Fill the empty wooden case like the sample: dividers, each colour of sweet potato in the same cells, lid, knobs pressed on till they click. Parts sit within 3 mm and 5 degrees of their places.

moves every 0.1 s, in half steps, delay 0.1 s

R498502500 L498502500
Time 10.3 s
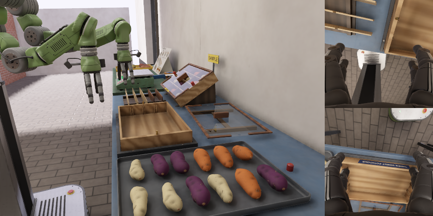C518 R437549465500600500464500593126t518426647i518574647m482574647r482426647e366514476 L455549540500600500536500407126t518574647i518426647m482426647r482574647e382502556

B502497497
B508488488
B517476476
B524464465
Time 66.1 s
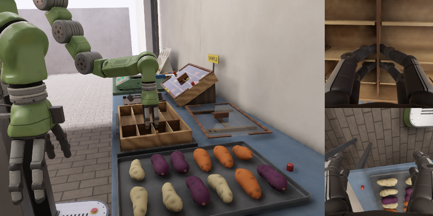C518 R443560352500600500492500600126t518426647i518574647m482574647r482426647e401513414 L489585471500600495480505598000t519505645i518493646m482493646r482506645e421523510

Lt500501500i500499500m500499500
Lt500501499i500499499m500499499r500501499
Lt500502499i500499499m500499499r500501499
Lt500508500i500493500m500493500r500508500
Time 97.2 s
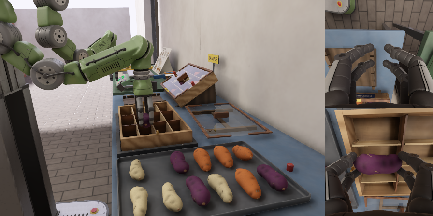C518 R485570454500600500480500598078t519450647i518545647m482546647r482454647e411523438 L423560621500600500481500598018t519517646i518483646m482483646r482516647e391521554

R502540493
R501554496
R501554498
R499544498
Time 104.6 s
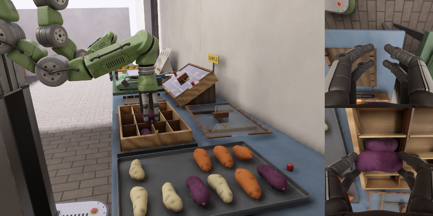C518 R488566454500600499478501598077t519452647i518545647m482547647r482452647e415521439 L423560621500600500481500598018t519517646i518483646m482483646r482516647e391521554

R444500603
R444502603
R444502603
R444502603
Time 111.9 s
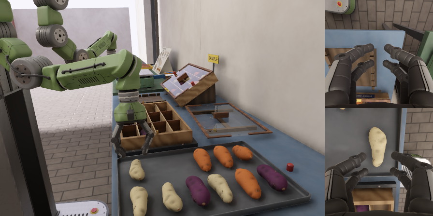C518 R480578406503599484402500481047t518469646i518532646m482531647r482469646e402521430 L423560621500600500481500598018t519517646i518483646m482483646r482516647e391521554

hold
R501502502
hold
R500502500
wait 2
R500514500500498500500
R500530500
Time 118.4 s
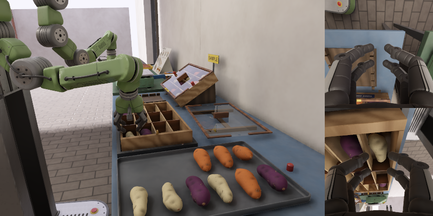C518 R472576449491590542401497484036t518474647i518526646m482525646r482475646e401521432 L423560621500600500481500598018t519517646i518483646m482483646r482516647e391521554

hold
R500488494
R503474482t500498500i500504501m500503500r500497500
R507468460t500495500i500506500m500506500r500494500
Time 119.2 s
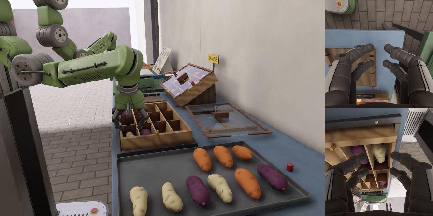C518 R474569437491591541401497484046t518469647i518531647m482531646r482469647e405518429 L423560621500600500481501598018t519517646i518483646m482483646r482516647e391521554

R520500394491498497500
R520502394489498497500
R520502394489498497500
R520500394489498497500
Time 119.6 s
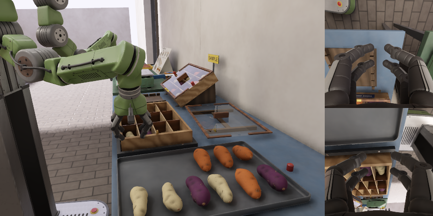C518 R479569412492594534401498483046t518469647i518531647m482531646r482469647e414513421 L423560621500600500481501598018t519517646i518483646m482483646r482516647e391521554

R520500394489498497500
R520502394489498497500
R520502395489498497500e536474455 Le500502500
R520502395489498497500
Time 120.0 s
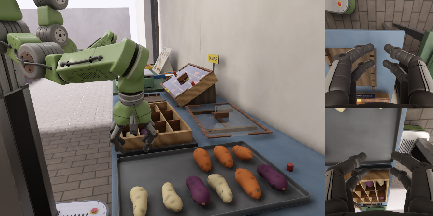C518 R482569393493596529402499482046t518469647i518531647m482531646r482469647e420510414 L423560621500600500481501598018t519517646i518483646m482483646r482516647e391521554

R518502396489498497500
R518508396488498495500
R517516400488498495500
R515528420491500497500
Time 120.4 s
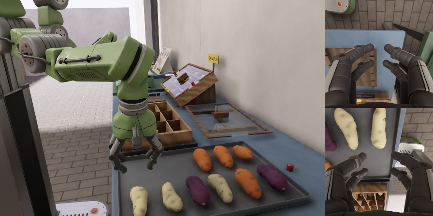C518 R487570369495598521402499480046t518469647i518531647m482531646r482469647e430504401 L423560620500600500481501598018t519517646i518483646m482483646r482516647e391522555

R511536442493500496500
R506542471
R501538491495500497500
R501524502
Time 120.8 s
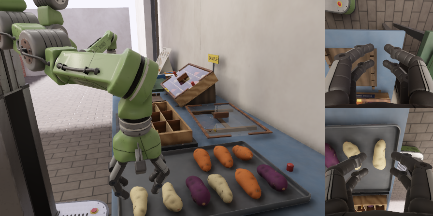C518 R489577358496598518402500480047t518469647i518531647m482531646r482469647e433503396 L423560620500600500481500598018t519517646i518483646m482483646r482516647e391522555

R499510502
R500502500500500500500
hold
hold
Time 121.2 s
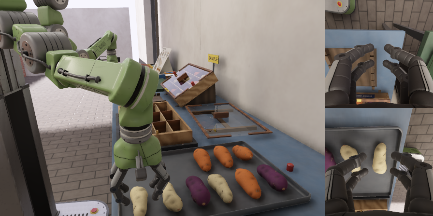C518 R489578358496599517402500480047t518469647i518531647m482531646r482469647e433504396 L423560620500600500481500598018t519517646i518483646m482483646r482516647e391522555

R498516501
R498530501499502498500
R496542501
R498546499500504500500t501503500i500497500m500498500r500503500
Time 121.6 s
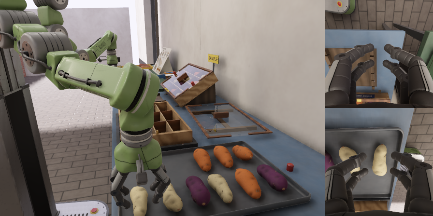C518 R489581358496599517402500480047t518469647i518531647m482531646r482469647e433505396 L423560620500600500481500598018t519517646i518483646m482483646r482516647e391522555

R498542501t501509500i500492500m500492500r500508500
R498530501t500513500i500488500m500488500r500512500
R498516501t500513500i500488500m500488500r500512500
Rt500506500i500488500m500488500r500512500
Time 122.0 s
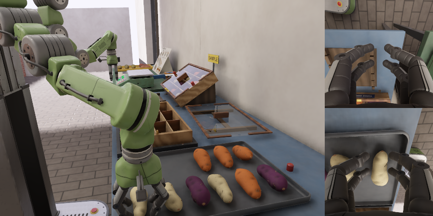C518 R489589358496598517402499482032t519477647i518525647m482525647r482475647e434506395 L423560620500600500481500598018t519517646i518483646m482483646r482516647e391522555

Rt500505500i500499500m500501500r500500499
Rt500503498i500495497m500494497r500508497
Rt500508496i500487494m500486494r500516494
Rt500512494i500479491m500478491r500523491
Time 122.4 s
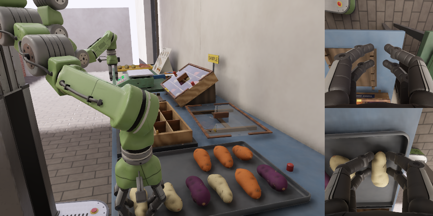C518 R489589358497599517402500482019t519485647i518520647m482523647r482477647e434506395 L423560620500600500481500598018t519517646i518483646m482483646r482516647e391522555

Rm500479492
Ri500482493m500480493
Rt500508497i500485495m500483495r500519494
R500502500t500506498i500488496m500486496r500516495
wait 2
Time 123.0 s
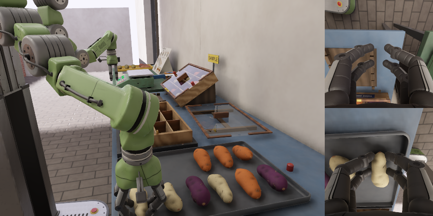C518 R489590358497598517402500482017t519486646i518518646m482521646r482478647e434506395 L423560620500600500481500598018t519517646i518483646m482483646r482516647e391522555

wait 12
R498484501
R498462501
R499432498496500499500
R501410504493500498500t500508497i500487496m500484495r500517495
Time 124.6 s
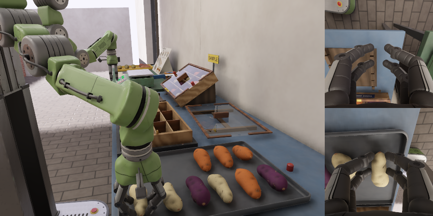C518 R489586358497599517402500482017t519485646i518518646m482521646r482478647e433506396 L423560620500600500481500598018t519517646i518483646m482483646r482516647e391522555

R503402518491500497500t500509496i500485495m500482494r500519493
R508412539487500498500t500511496i500483494m500481493r500521492
R517434570485502498500t500511495i500482493m500480492r500523491
R525456595483502499500
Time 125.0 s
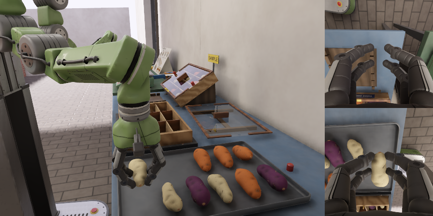C518 R490566363499600508402501482016t519486646i518518646m482521646r482478647e428506405 L423560620500600500481500598018t519517646i518483646m482483646r482516647e391522555

R528478611482502497500
R527492615482502497500r500522492
R527500615482502497500
R529502615484500496500
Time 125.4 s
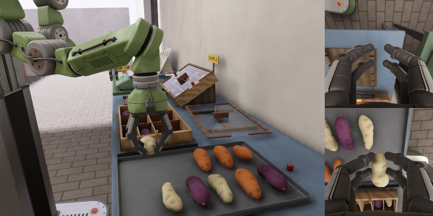C518 R496561385501600495401500484016t519486645i518518646m482521646r482478647e424510419 L423560621500600500481500598018t519517646i518483646m482483646r482516647e391522554

R529502615484500496500
R529502615484502496500
R529502615482502495500
R529502615482502495500
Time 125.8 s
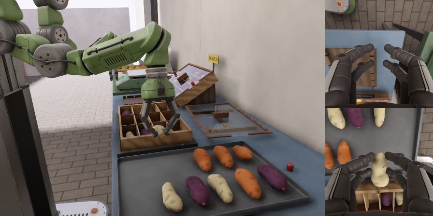C518 R502561406503599483401501484016t519486645i518518646m482521646r482478647e424512428 L423560620500600500481500598018t519517646i518483646m482483646r482516647e391522554

R529500615484502495500
R527502615484500496500
R527502615482500497500
R528504613482502495500
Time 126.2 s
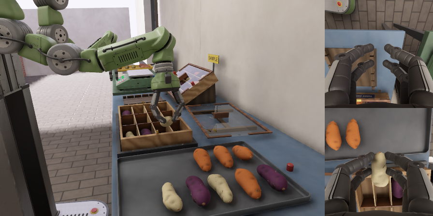C518 R508562429506595470401502485016t519486645i518518646m482521646r482478647e428512438 L423560621500600500481500598018t519517646i518483646m482483646r482516647e391522554

R527504609484502495500
R524506599486500496500
R517508576
R511510549498500499500
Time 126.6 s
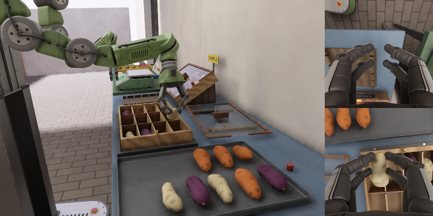C518 R514562451508590458401502486016t519486645i518518646m482521646r482478647e436507451 L423561621500600500481500598018t519517646i518483646m482483646r482516647e391522554

R505508522
hold
hold
hold
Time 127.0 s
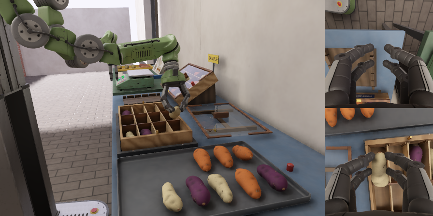C518 R516564458508590457401502486016t519486645i518518646m482521646r482478647e439505455 L423561621500600500481500598018t519517646i518483646m482483646r482516647e391522554

hold
hold
R498520501
R496538501
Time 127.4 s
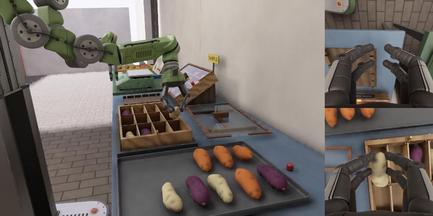C518 R516564458509590457401503486016t519486645i518518646m482521646r482478647e439506455 L423561621500600500481501598018t519517646i518483646m482483646r482516647e391522555

R494548502
R498546501
R498540501
R498530499t499508497i500487495m500485495r500517494
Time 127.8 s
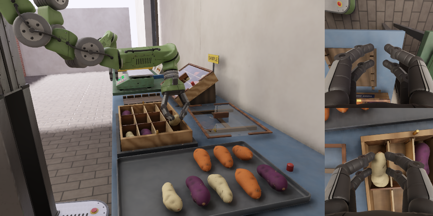C518 R515573458508590457401502486016t519486645i518518646m482521646r482478647e440508455 L423561621500600500481500598018t519517646i518483646m482483646r482516647e391522555

R499516502t500503499i500495499m500495499r500506499
R497506503t500499500i500501500m500501500r500499500
R497500505t500499500i500501500m500501500r500499500
R498500507t500498500i500502500m500501500r500498500
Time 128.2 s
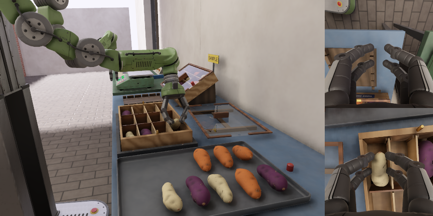C518 R515576459508590457401503486019t519485646i518519646m482522647r482477647e440508456 L423561621500600500481500598018t519517646i518483646m482483646r482516647e391522555

R497502505t500493500i500505500m500505500r500495500
R497502503t500491501i500506500m500505500
Rt500492501m500503500r500497500
hold
